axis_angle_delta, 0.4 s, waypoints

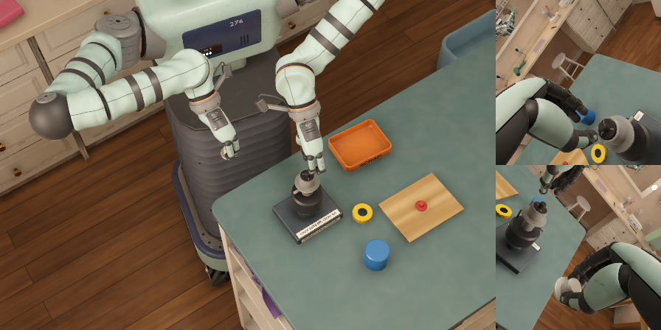R 374 -85 230, 0 0 -100, 99 17 0, 14, tips 13 26 105, 18 53 105, 4 51 105. L 474 63 231, 0 0 -100, -100 -4 0, 22, tips 13 -22 104, 18 -57 106, 3 -57 105. Camera 1239 -251 1565, -51 12 -85, 34 94 -7

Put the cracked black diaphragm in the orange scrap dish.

right position: 0.0 0.1 0.0; rotation: -1.00 -0.04 0.00 0.1; gripper: 0.1; thumb: 0.1 1.3 -0.4; index: -0.1 -0.8 -0.2; middle: 0.0 -0.4 -0.2
left position: 0.0 0.1 -0.3; rotation: -0.78 0.45 -0.44 0.2; thumb: 0.0 0.0 0.0; index: 0.0 0.0 0.0; middle: 0.0 0.0 0.0
